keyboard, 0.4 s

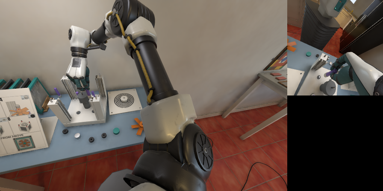R -249 376 417, 0 100 0, 0 0 -100, 6, tips 15 34 124, 24 53 125, 6 57 125, -10 43 56, -22 42 51. Base. Head -64 42. Camera 610, 6 70 71, 100 -9 0

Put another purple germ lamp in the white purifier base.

> a7 f73 s4 e3 x6
